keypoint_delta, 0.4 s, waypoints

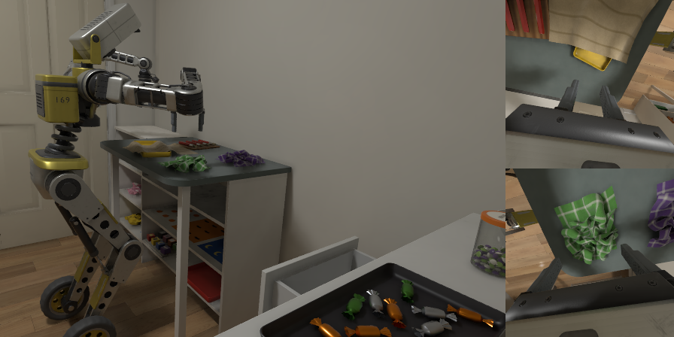R -252 181 1398, 0 100 0, 76 0 64, 110. L -554 130 1825, 1 100 0, -76 0 -66, 40. Base. Camera 1142, 2 23 97, 100 -7 0

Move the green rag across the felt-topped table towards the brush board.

R500549506507500502496501493 B500500500
